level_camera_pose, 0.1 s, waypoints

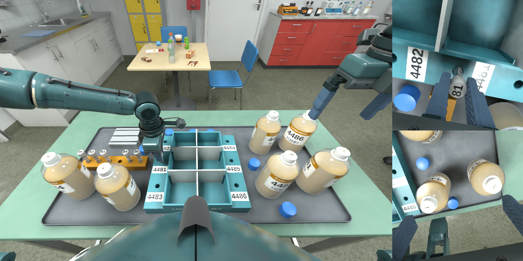R 328 216 272, 0 100 0, 100 0 0, 110. L -128 442 322, 0 100 0, 1 0 -100, 20. Base. Head 0 45. Camera 531, 0 71 71, 100 0 0
R582554318500600500600500500110 L468610330500600500501500400020 B500500500 E500500

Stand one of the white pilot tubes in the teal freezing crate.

L468611331500600500501500400038
